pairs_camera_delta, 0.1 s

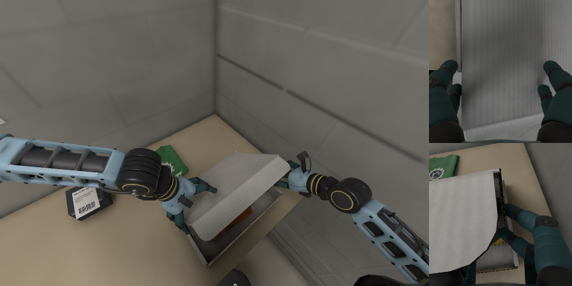R 211 96 586, -48 -12 87, 84 -33 42, 0, tips 19 -3 130, 19 10 131, -19 4 130, -19 -5 130. L -51 176 470, 38 56 74, 57 -77 29, 108, tips 19 62 131, 19 -62 131, -19 -63 131, -19 62 131. Base. Head -3 49. Camera 677, 0 -66 -75

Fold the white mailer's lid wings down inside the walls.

R: position x=+7 y=+21 z=+11 rotation rx=+2.9 ry=-1.9 rz=+1.7 thumb thumb_x=+0 thumb_y=+20 thumb_z=-11 index index_x=-3 index_y=-36 index_z=-27 middle middle_x=+0 middle_y=-31 middle_z=-24 ring ring_x=+0 ring_y=+31 ring_z=-23 | L: position x=+10 y=+20 z=+8 rotation rx=+1.4 ry=+2.1 rz=+0.9 index index_x=+0 index_y=+0 index_z=+0 middle middle_x=+0 middle_y=+6 middle_z=+1 ring ring_x=+0 ring_y=+0 ring_z=+0 | base forward=+0 left=+0 turn_left=+0.0
